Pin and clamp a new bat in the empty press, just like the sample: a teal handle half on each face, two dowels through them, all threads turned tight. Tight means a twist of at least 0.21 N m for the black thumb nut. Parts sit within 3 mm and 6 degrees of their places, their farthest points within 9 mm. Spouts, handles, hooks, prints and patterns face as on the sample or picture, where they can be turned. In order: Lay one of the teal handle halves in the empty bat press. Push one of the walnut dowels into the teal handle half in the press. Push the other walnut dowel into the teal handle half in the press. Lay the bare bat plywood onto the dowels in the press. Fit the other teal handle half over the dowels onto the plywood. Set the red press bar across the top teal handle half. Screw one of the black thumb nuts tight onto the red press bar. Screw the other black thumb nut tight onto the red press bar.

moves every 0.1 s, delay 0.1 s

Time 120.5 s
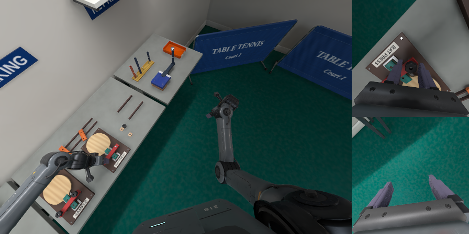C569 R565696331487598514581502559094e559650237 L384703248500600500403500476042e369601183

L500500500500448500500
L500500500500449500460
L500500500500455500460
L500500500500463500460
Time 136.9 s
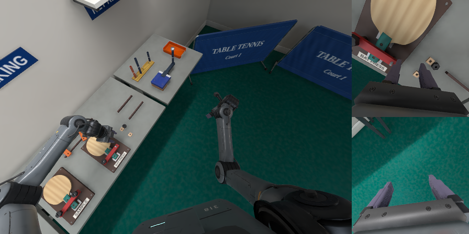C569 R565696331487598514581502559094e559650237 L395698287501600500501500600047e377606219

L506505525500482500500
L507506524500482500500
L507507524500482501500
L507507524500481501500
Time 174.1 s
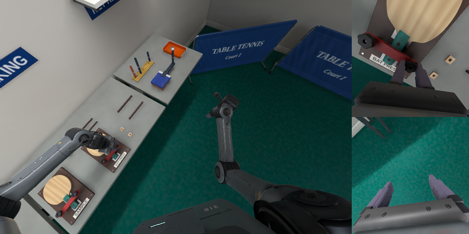C569 R565696331487598514581502559094e558650237 L398703271500600500514500599029e371598213

L500500499500530500500
L500500500500530500500
L500500500500529500500e499494504
L500500500500529500500
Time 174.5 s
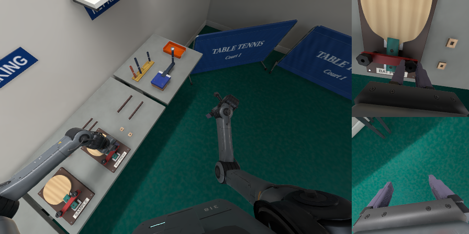C569 R565696331487598514581502559094e558650237 L398703271500600500556500583029e371597213

L500500500500530500500
L500500500500530500500
L500500500500530500500
L500500500500529500500
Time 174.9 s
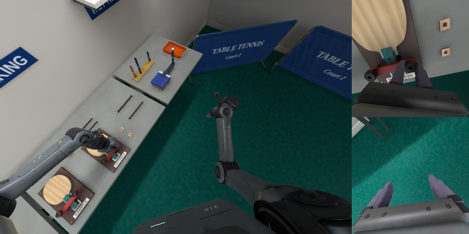C569 R565696331487598514581502559094e558650237 L398703271500600500586500551029e371595215

L500500500500523500500
L500500500500490500500
hold
hold
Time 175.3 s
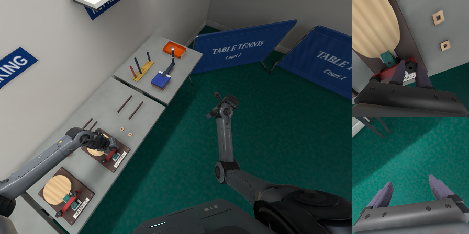C569 R565696331487598514581502559094e559650237 L398703271500600500590500543030e371595215

hold
hold
L500499500500506500500
L500499500500513500500
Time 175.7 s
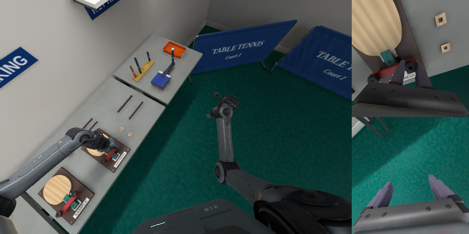C569 R565696331487598514581502559094e559650237 L398703271500600500590500544030e371595215

L500499500500516500500
L500499501500516500500
L500499501500510500500
hold
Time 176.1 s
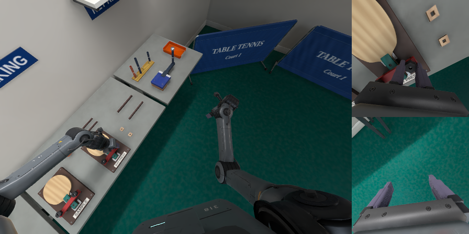C569 R565696331487598514581502559094e559650237 L398703271500600500597500524029e371594215

hold
L500499500500506500500
L500499500500509500500
L500499500500510500500
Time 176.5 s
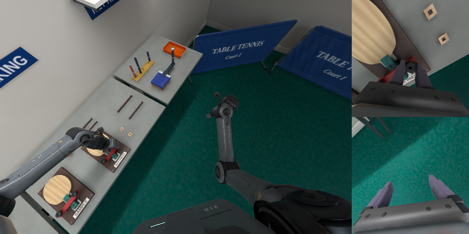C569 R565696331487598514581502559094e559650237 L398703271500600500598500521029e371594215

L500499500500510500500
L500499500500507500500
hold
hold
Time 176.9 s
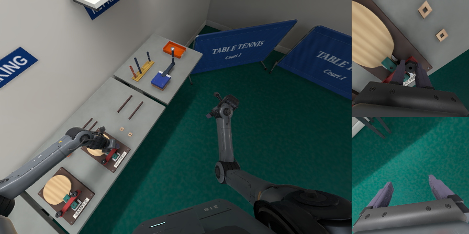C569 R565696331487598514581502559094e559650237 L398703271500600500599500510029e371594215

L500499500500502500513
hold
hold
hold
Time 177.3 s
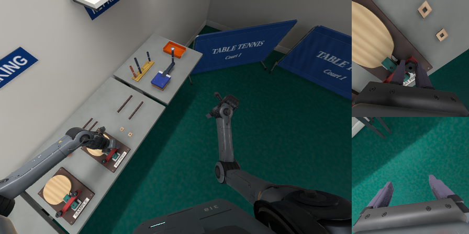C569 R565696331487598514581502559094e559650237 L398703271500600500600500510036e371594215

hold
L500500500
hold
hold
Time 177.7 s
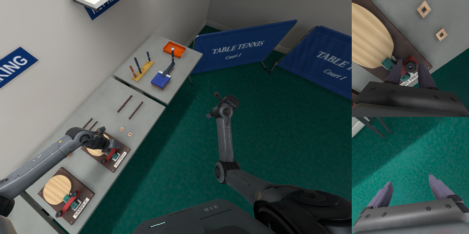C569 R565696331487598514581502559094e558650237 L398703271500600500600500509042e370594215

L500498500
L500495500
L501489500
L503483498500500500528
